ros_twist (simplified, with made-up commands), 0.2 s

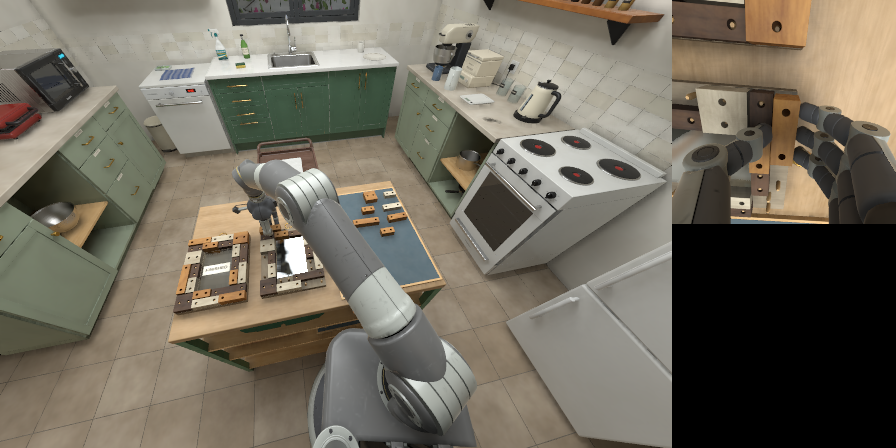R 594 470 60, 0 -1 -100, 96 27 -1, 24, tips 0 -24 176, 30 24 178, 0 23 178, -30 22 179. Base. Camera 16 160 815, 63 3 -78, 4 -100 0

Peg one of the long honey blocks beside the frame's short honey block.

twist: {linear: {x: 0.000, y: 0.000, z: -0.012}, angular: {x: 0.00, y: 0.00, z: 0.00}}
gripper: {position: 0.009}
thumb: {thumb_x: 0.000, thumb_y: 0.000, thumb_z: 0.000}
index: {index_x: 0.000, index_y: 0.000, index_z: 0.000}
middle: {middle_x: 0.000, middle_y: -0.005, middle_z: -0.005}
ring: {ring_x: 0.000, ring_y: 0.000, ring_z: 0.000}
cmd_vel: {linear: {x: 0.000, y: 0.000}, angular: {z: 0.00}}
